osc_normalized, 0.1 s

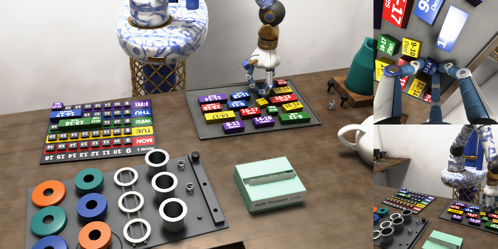R 314 389 26, 9 2 -100, -97 -22 -9, 25, tips 0 -34 147, 11 7 147, -12 7 147. Base. Camera 1272 171 706, -75 -2 -66, -4 100 1

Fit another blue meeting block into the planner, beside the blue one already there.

[0.000, 0.000, 0.018, 0.000, 0.000, 0.000, 0.86, 0.000, 0.000, 0.000, 0.000, 0.000, 0.000, 0.000, 0.000, 0.000, 0.000, 0.000, 0.000]
